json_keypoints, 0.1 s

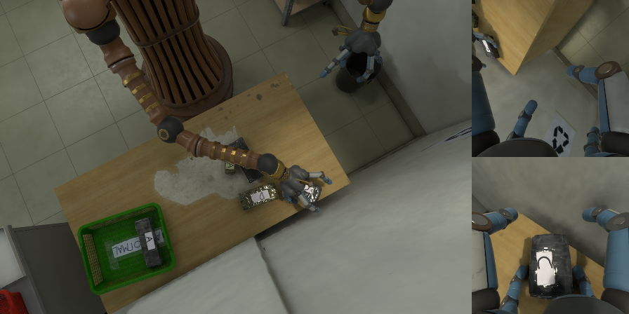R 994 205 799, 63 47 -62, 7 -83 -56, 155, tips 0 -88 179, 87 0 179, 0 87 179, -88 0 179. L 635 569 928, 42 -28 -86, -90 0 -44, 87, tips 0 54 179, 146 0 157, 0 -53 179, -144 0 160. Camera 895 -89 2082, -14 6 -99, 47 88 -1
{"right": {"points": [917.9, 148.7, 873.3, 987.8, 277.5, 848.4, 999.8, 132.5, 750.4], "thumb": [0.0, -87.9, 178.9], "index": [87.3, -0.1, 178.8], "middle": [-0.2, 87.1, 178.8], "ring": [-87.6, 0.0, 178.9]}, "left": {"points": [584.4, 601.8, 1031.7, 586.7, 568.7, 904.4, 683.3, 568.3, 951.7], "thumb": [0.0, 53.7, 178.8], "index": [146.0, 0.0, 157.4], "middle": [0.0, -53.4, 178.8], "ring": [-143.6, 0.0, 159.7]}}

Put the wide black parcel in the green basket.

{"right": {"points": [917.6, 147.8, 872.8, 987.6, 276.7, 848.0, 999.7, 131.3, 749.9], "thumb": [0.0, -88.1, 178.9], "index": [87.7, -0.1, 178.7], "middle": [-0.2, 87.5, 178.8], "ring": [-87.4, 0.0, 178.7]}, "left": {"points": [584.3, 601.7, 1031.7, 586.6, 568.7, 904.4, 683.1, 568.2, 951.7], "thumb": [0.0, 54.2, 178.8], "index": [146.1, 0.0, 157.3], "middle": [0.1, -53.2, 178.7], "ring": [-146.3, 0.0, 157.3]}}
